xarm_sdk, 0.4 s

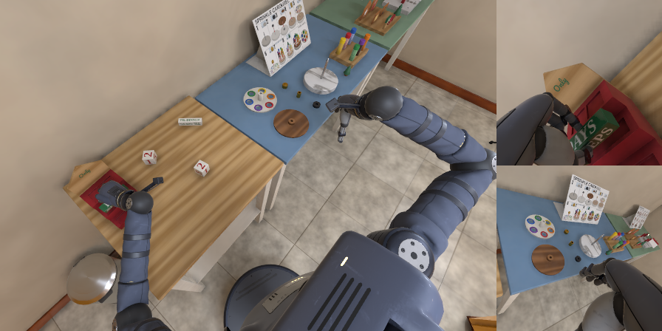R 432 -394 327, 0 0 -100, 87 -50 -1, 96, tips 15 -12 123, 21 106 124, 4 106 125, -13 107 122, -28 104 102. L 659 344 103, 23 40 -89, -84 -37 -38, 12, tips 16 -28 124, 15 -65 125, 6 -45 63, -10 -43 56, -22 -42 51. Base. Camera 160 91 906, 42 -25 -87, -49 -87 2
right.set_servo_cartesian([432.3, -393.6, 327.3, -179.7, 0.0, 60.2])
right.set_gripper_position(850)
right.move_thumb(14.9, -12.0, 123.1)
right.move_index(21.1, 105.6, 124.2)
right.move_middle(3.9, 106.3, 125.3)
right.move_ring(-12.5, 106.7, 121.6)
right.move_little(-28.1, 104.4, 102.2)
left.set_servo_cartesian([659.0, 343.8, 103.2, -156.7, 14.5, -59.9])
left.set_gripper_position(102)
left.move_thumb(15.8, -28.4, 123.9)
left.move_index(15.5, -65.2, 124.9)
left.move_middle(6.5, -44.7, 62.7)
left.move_ring(-10.1, -43.4, 55.7)
left.move_little(-21.9, -41.5, 51.1)
base.move(0.0, 0.0, 0.0)

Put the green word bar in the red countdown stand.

right.set_servo_cartesian([432.3, -393.7, 327.2, -179.7, 0.0, 60.2])
left.set_servo_cartesian([662.7, 346.7, 96.5, -157.5, 17.2, -60.7])
left.set_gripper_position(0)
left.move_thumb(16.8, -36.3, 121.9)
left.move_index(16.4, -57.9, 123.1)
left.move_middle(6.5, -44.8, 62.6)
left.move_ring(-10.2, -43.7, 55.4)
left.move_little(-21.2, -40.6, 52.0)
